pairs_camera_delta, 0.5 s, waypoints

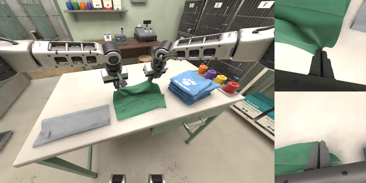R 77 -75 548, -14 40 91, 95 -21 24, 2. L -111 -30 500, -10 49 86, -95 22 -24, 2. Base. Head 0 43. Camera 1243, 0 -73 -68

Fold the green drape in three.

R: position x=-13 y=-3 z=+51 rotation rx=-5.8 ry=+1.6 rz=-1.8 grip=-1 | L: position x=-14 y=-3 z=+52 rotation rx=-7.6 ry=+1.9 rz=-2.2 grip=-2 | base forward=+0 left=+0 turn_left=+0.0 | head pan=+0.1 tilt=-0.1
